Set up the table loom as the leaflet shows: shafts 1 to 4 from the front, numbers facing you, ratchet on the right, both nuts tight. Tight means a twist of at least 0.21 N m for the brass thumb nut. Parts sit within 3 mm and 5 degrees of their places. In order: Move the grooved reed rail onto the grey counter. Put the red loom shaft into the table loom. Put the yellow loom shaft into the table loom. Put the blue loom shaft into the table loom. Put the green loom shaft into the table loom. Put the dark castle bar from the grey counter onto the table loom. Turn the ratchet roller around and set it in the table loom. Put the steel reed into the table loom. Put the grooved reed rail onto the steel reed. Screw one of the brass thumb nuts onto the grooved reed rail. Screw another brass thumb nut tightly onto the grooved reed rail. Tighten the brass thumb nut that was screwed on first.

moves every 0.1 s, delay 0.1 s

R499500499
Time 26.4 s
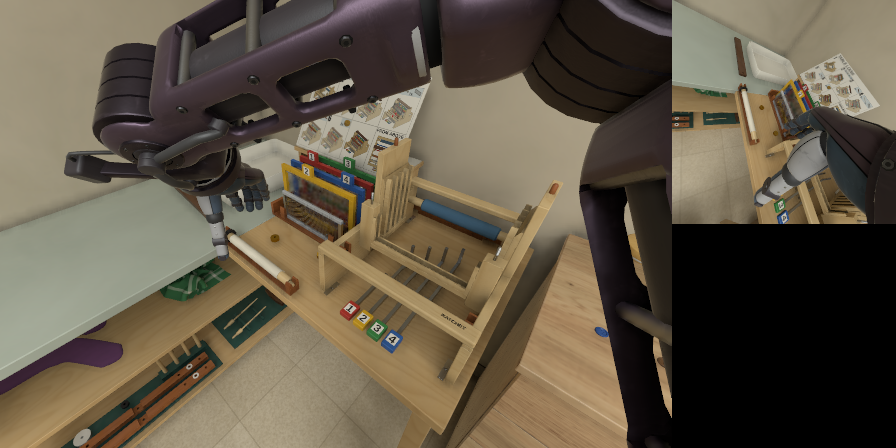C538 R465556323500600500498500600081t513490603i518589604m503590605r489590602l476588586e530494282 E499538

R500498499
R500493499e500494500
R500486500e500486500
R499480500e499480500
R499476499e500478500
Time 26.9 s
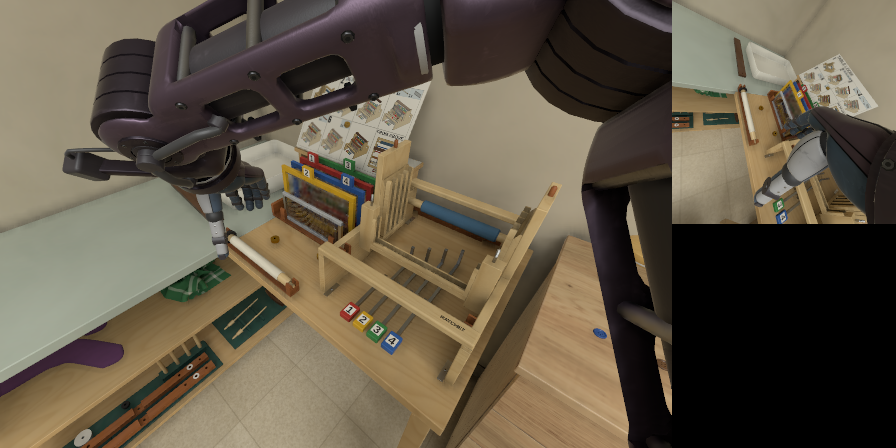C538 R465555323500600500498500600081t513490603i518589604m503590605r489590602l476588586e530494282 E499538

R499473499e501477499
R500474499e501477499
R500477499e500478500
R499478499e500478500
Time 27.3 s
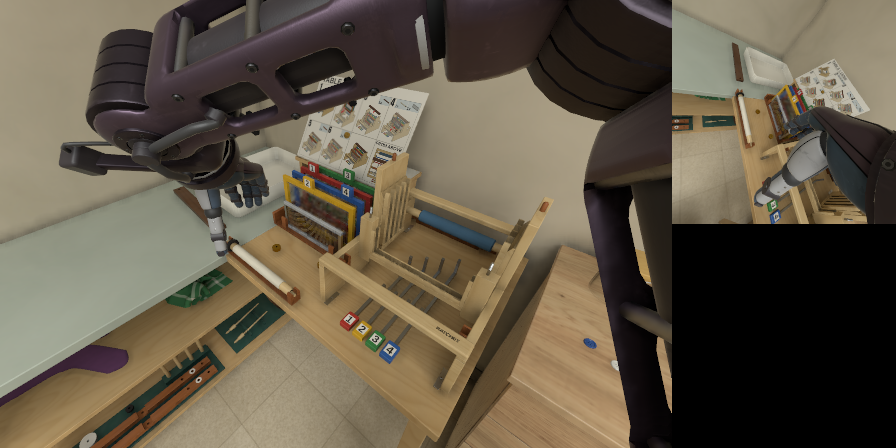C538 R465554323500600500498500600081t513490603i518589604m503590605r489590602l476588586e530494281 E499538

R499478500e500478500
R499478500e500478500
R499479499e500478500
R499480499e500479500
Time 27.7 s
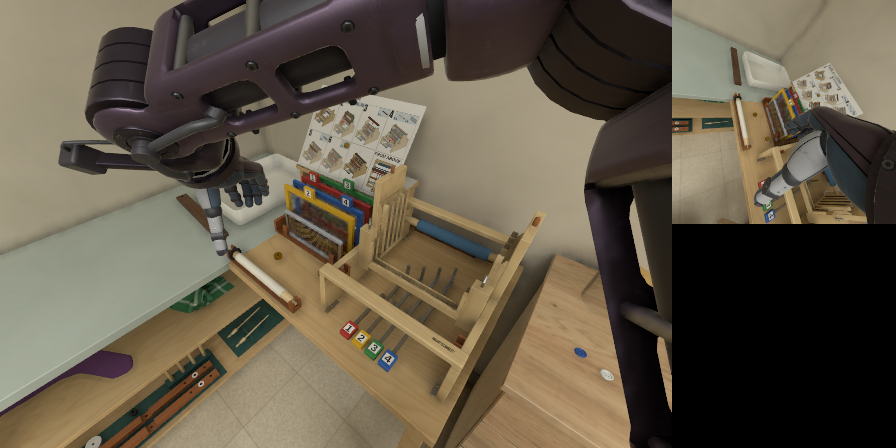C538 R465554323500600500498500600081t513490603i518589604m503590605r489590602l476588586e530494281 E499538

R500479499e500479500
R500478499e500479500
R500478499e500479500
R499479499e500479500
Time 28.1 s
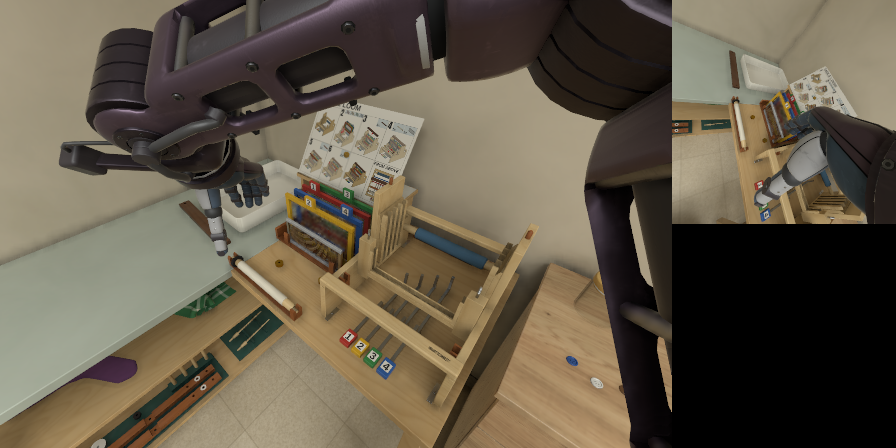C538 R465554323500600500498500600081t513490603i518589604m503590605r489590602l476588586e530494281 E499538

R499480500e500479501
R499483500e499479501
R499487499e499482501
R499493499e499489501
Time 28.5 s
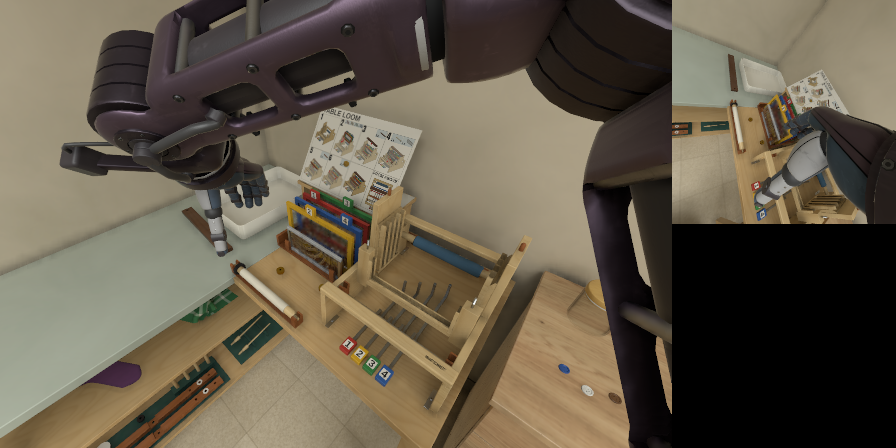C538 R465555323500600500498500600081t513490603i518589604m503590605r489590602l476588586e530494282 E499538

hold
hold
hold
R500499499
hold
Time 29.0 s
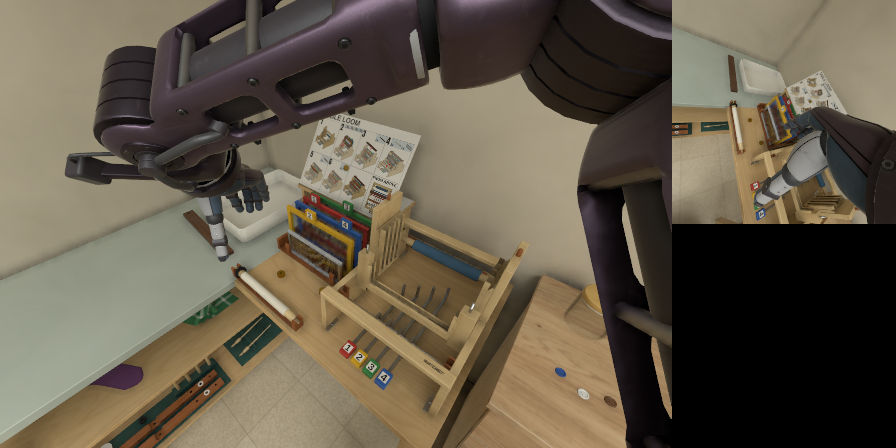C538 R465556323500600500498500600081t513490603i518589604m503590605r489590602l476588586e530495282 E499538

E497505
E487525
E474552
E464570
E466567
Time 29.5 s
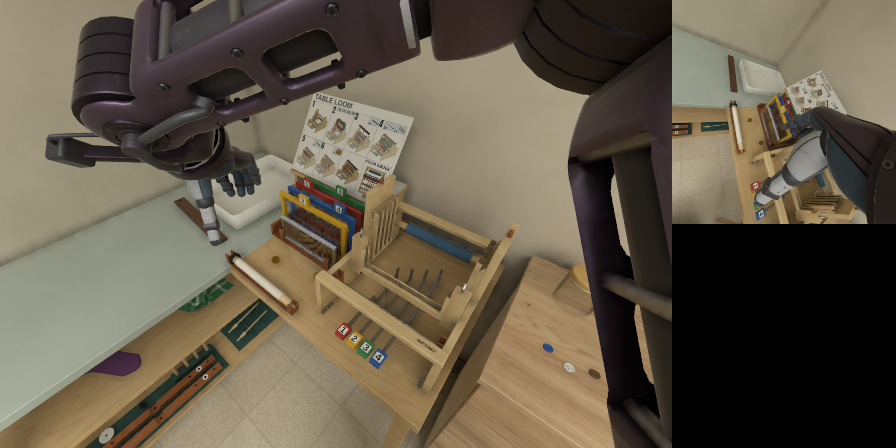C541 R463555323500600500496500600081t513490603i518589604m503590605r489590602l476588586e528493283 E498541

hold
hold
hold
hold
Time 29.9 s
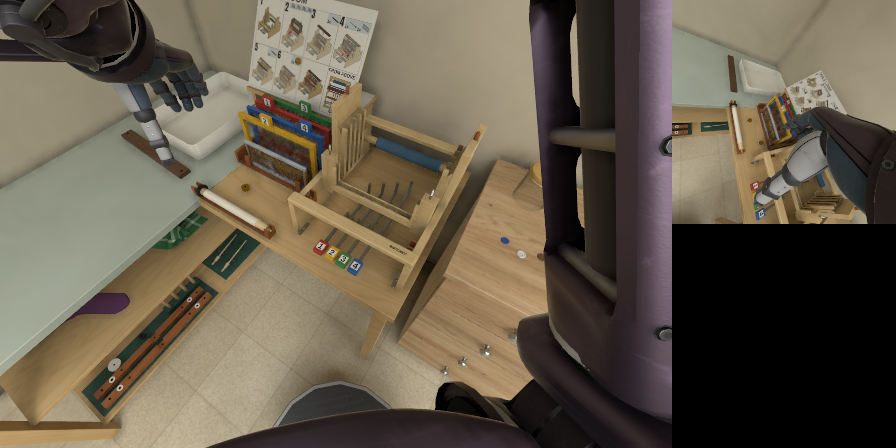C556 R451550321500600500482500598081t513490603i518589604m503590605r489590602l476588586e521488291 E490555

hold
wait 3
R499500498498501502500
R498502494494503506500
R496504490489506511500e507501503
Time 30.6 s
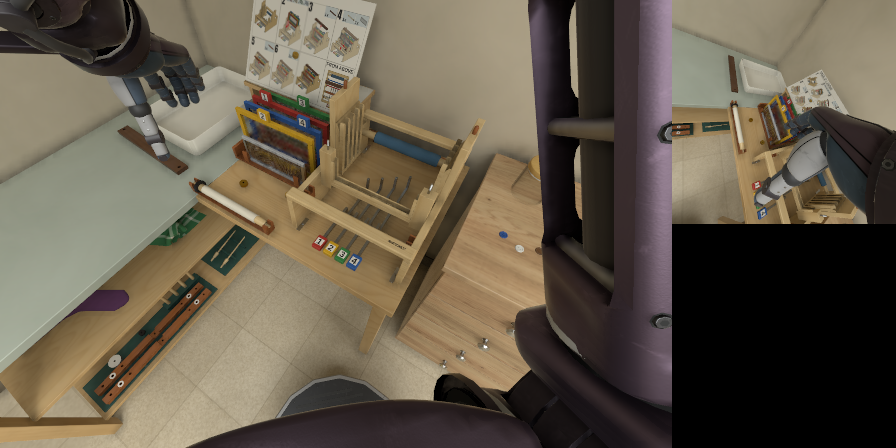C556 R450550320498600498483502599081t513490603i518589604m503590605r489590602l476588586e521488291 E490556

R494505485484510516500e510500503
R492504481478515520500e513501504
R489501477471520525500e518503507
R487495476465525529500e522504509
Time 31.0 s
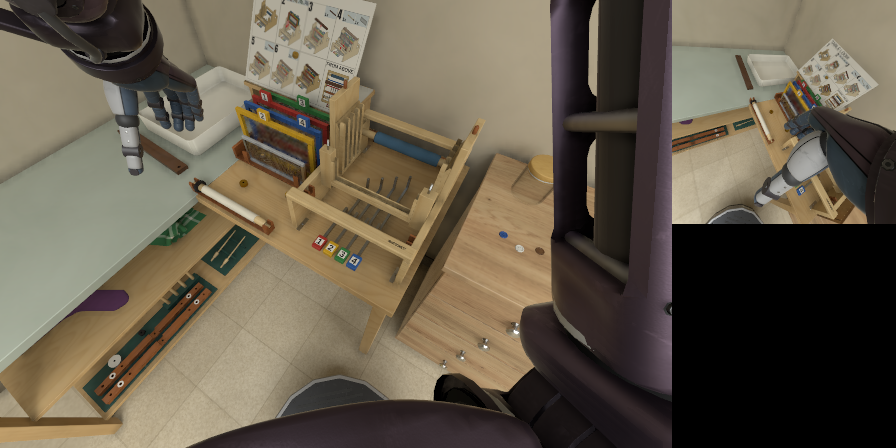C556 R447551313473593476496524597081t513490603i518589604m503590605r489590602l476588586e525488293 E490556

R486487476459530532500e526505510
R486478480454535533500e529506511
R488469488448540534500e531508511
R491461499441545534500e534510510
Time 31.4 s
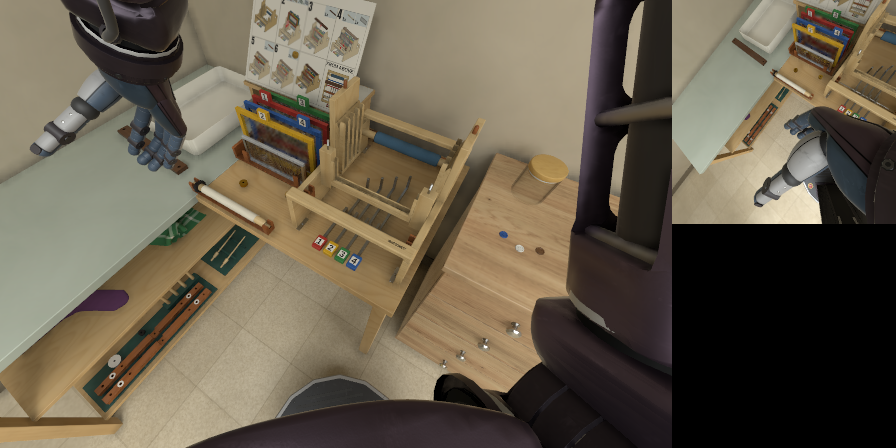C556 R439544304423547457511576564081t513490603i518589604m503590605r489590602l476588586e534490296 E490556

R498458513435548534500e536512509
R507458528430551533500
R518464543426552532500
R530475553423552532500
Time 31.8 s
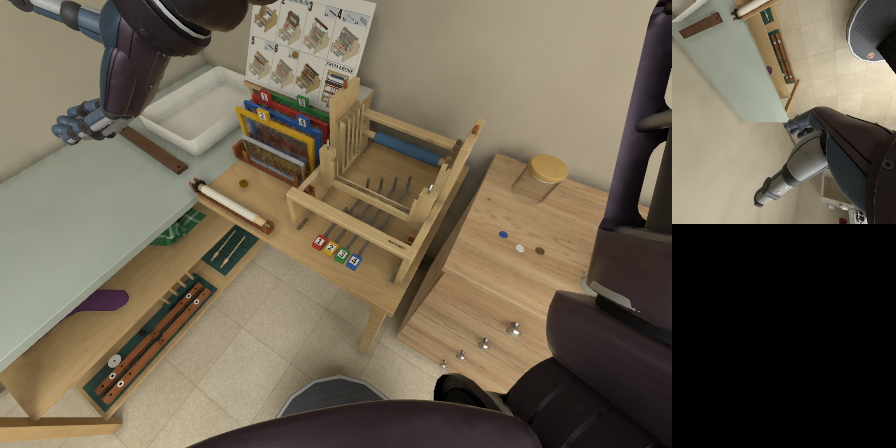C556 R439525313402484510482595476081t513490603i518589604m503590605r489590602l476588586e547494299 E490556

R542489558421553532500
R553506558421553531500
R560522551423552530500
R565537540426551529500
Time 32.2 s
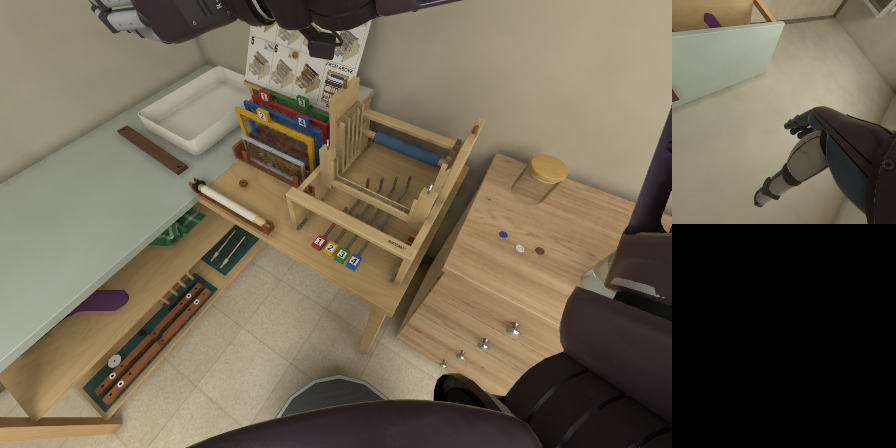C556 R459523339446507584418518446081t513490603i518589604m503590605r489590602l476588586e563501301 E490556

R568549528429553528500e533520496
R570557515434554526500e530519494
R568559503441555522500e526516493
R563556492449553517500e521514493
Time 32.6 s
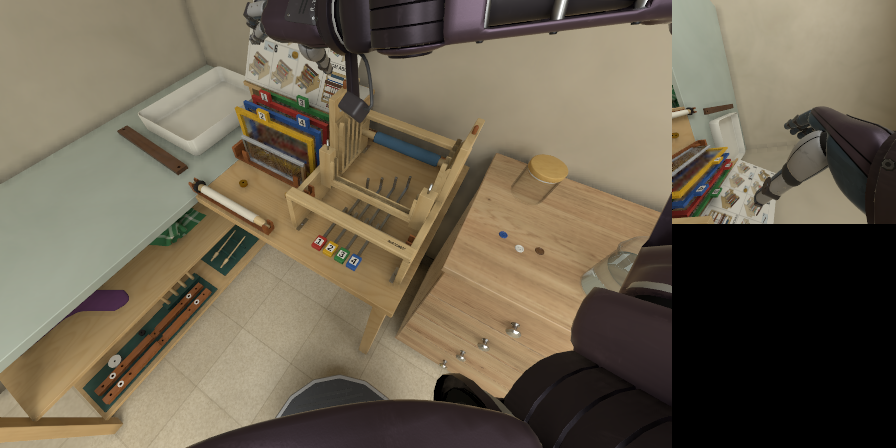C556 R488546349491576564411464529081t513490603i518589604m503590605r489590602l476588586e576509300 E490556

R556551483457550512500e518511493
R550544477463546508500
R543536474469540505500
R536529474475535503500
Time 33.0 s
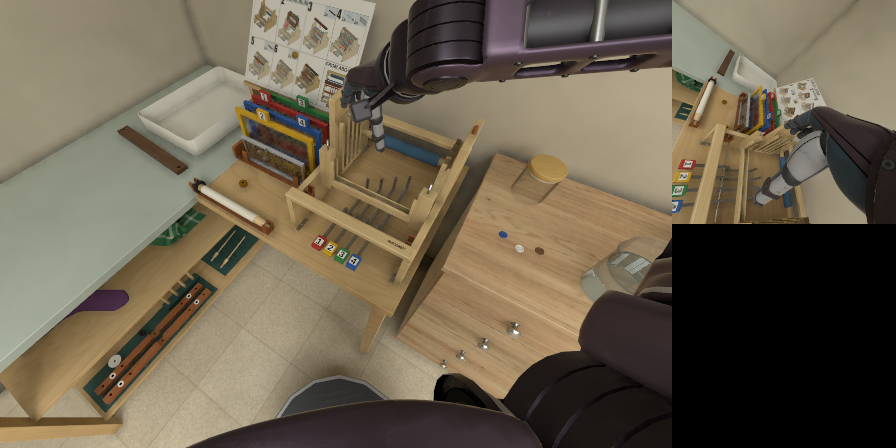C556 R509565342502598517453486587081t513490603i518589604m503590605r489590602l476588586e584515297 E490556

R529522477480528501500
R521515481486521499500
R513509487491514498500
R506505493495507499500
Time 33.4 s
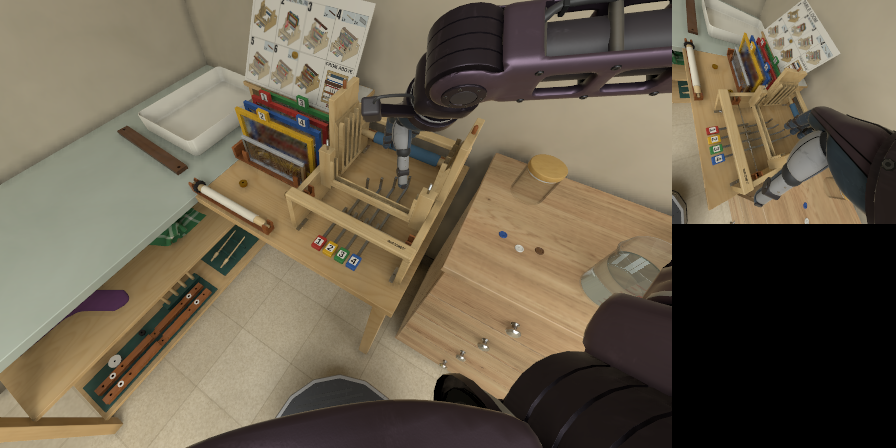C556 R522575332500599487493513599081t513490603i518589604m503590605r489590602l476588586e588518295 E490556

R501501497
R499500499
R498499500500500499500
hold
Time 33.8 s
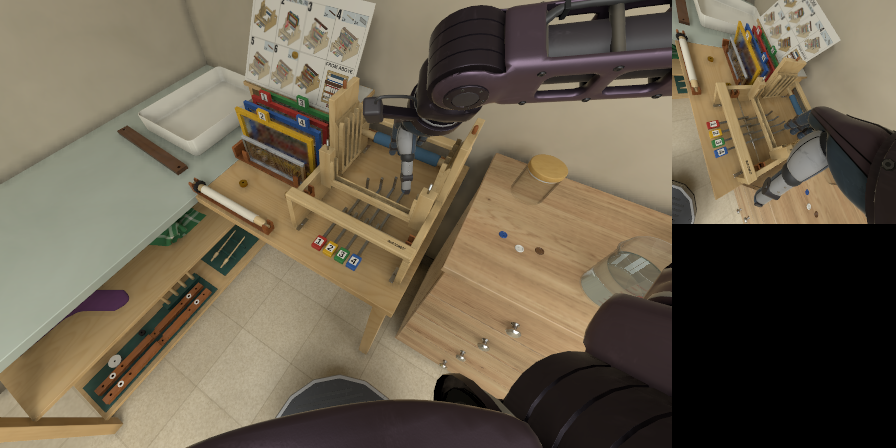C556 R524576330500598483499517598081t513490603i518589604m503590605r489590602l476588586e589518295 E490556

hold
R499500499 B504502498
B511507492
B521512486
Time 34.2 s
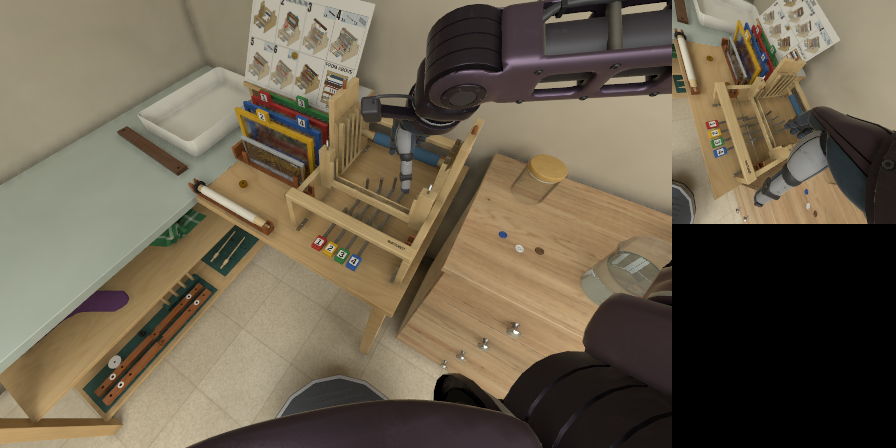C556 R524576330500598483499517598081t513490603i518589604m503590605r489590602l476588586e588518295 E490556

B530517480
B539522474
B546526469
B552529465
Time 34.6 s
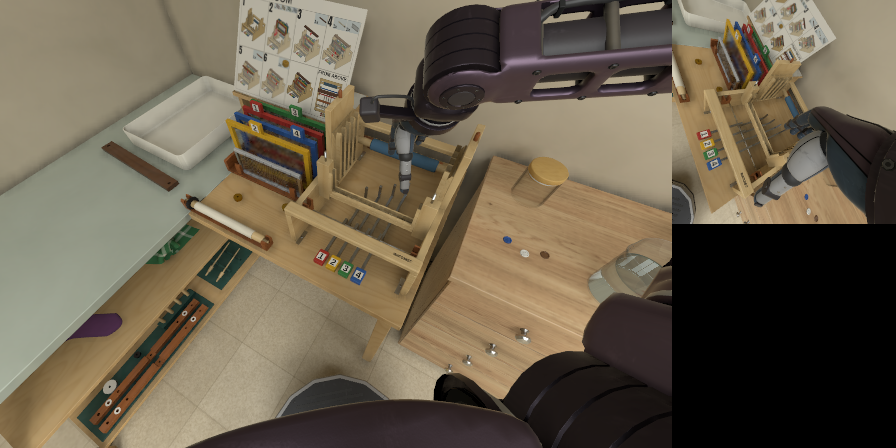C556 R523576330500598483499517598081t513490603i518589604m503590605r489590602l476588586e589518295 E490556

B556532462
B559533460
B560533460
B560533460
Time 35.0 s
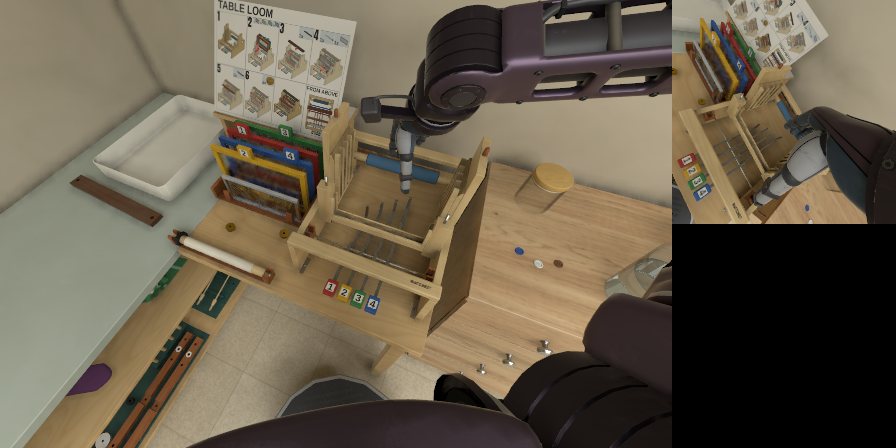C556 R524576330500598483499517598081t513490603i518589604m503590605r489590602l476588586e590518294 E490556

B558532461
B555530463
B549527467
B542524471
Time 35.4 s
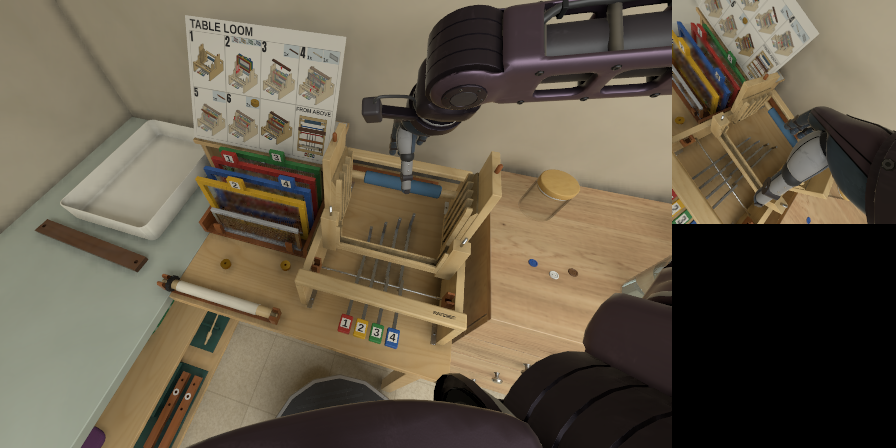C556 R524576330500598482499518598081t513490603i518589604m503590605r489590602l476588586e590518293 E490556

B535520477
B526515483
B516509489
B507504495
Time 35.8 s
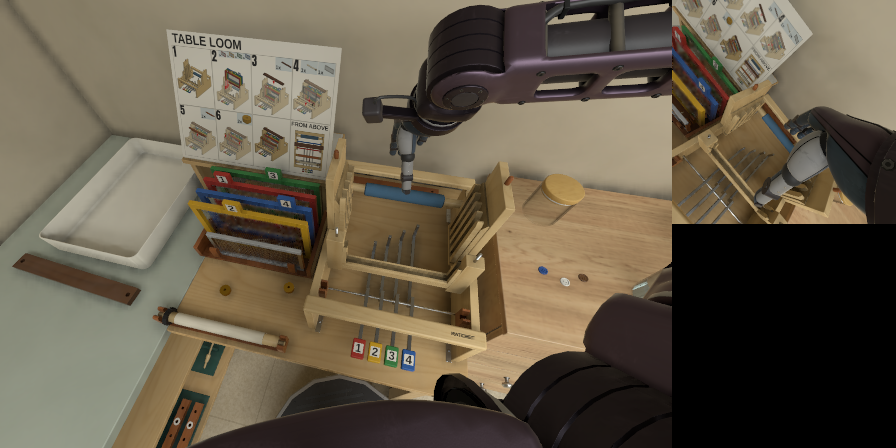C556 R524576330500598482499518598081t513490603i518589604m503590605r489590602l476588586e590518293 E490556

B508504495
B517507490
B530512483
B542517477
